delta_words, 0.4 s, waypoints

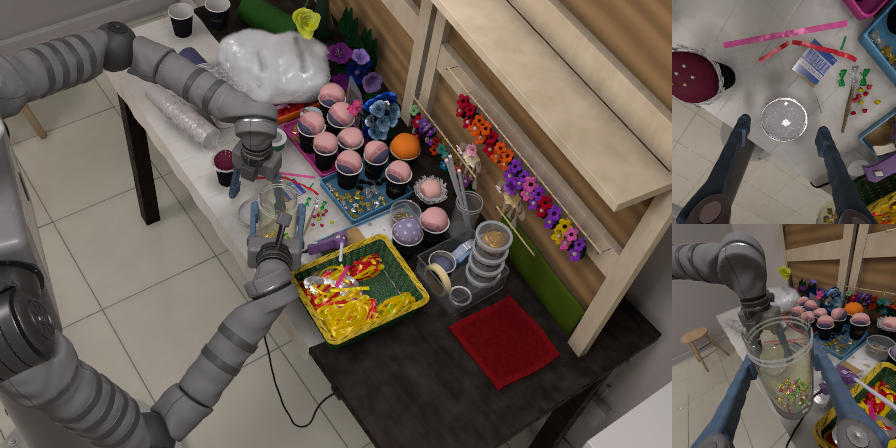R -26 1288 1014, 1 31 95, 100 0 -1, 77. L -77 1427 1156, 0 100 0, 91 0 -42, 102. Camera 2234, 6 79 61, 100 -7 0

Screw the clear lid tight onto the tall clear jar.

R right 0 tipaway 0 close 9 L right 1 down 39
